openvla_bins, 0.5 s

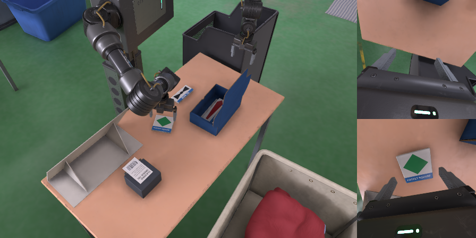R -78 -13 1517, 1 62 78, 98 16 -14, 110. L 338 -324 1614, 1 62 78, -81 -45 37, 101. Base. Camera 1252, -1 -62 -78

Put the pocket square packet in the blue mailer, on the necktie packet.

129 150 158 128 126 126 255 128 128 128 128 128 128 235 128 128 128
